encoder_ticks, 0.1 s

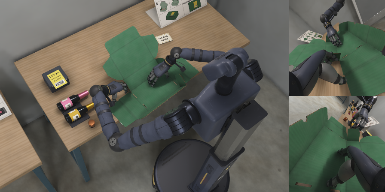R joints 39 29 -58 90 72 -61 -43, 482 -42 795, 1 3 -100, 10 99 3, 96, tips 15 -11 122, 21 104 125, 4 107 125, -12 107 121, -28 103 103. L joints 32 44 -32 81 97 -77 -74, 510 234 847, 1 -19 -98, -8 98 -19, 69, tips 22 -6 125, 21 -85 126, 4 -95 125, -13 -86 121, -29 -87 109. Torso joints 715. Base. Camera -336 769 2502, 39 -34 -86, -60 -80 4
2497,2381,1391,3074,2873,1354,1560,96,15,-11,122,21,104,125,4,107,125,-12,107,121,-28,103,103,2410,2546,1687,2975,3152,1172,1207,69,22,-6,125,21,-85,126,4,-95,125,-13,-86,121,-29,-87,109,715,0,0,2048

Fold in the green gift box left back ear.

2496,2374,1384,3059,2866,1352,1561,96,17,-8,123,21,106,125,2,108,127,-12,107,121,-28,104,102,2368,2543,1682,3040,3133,1213,1244,67,15,-3,125,21,-83,126,4,-94,125,-13,-85,121,-28,-87,109,714,0,0,2048
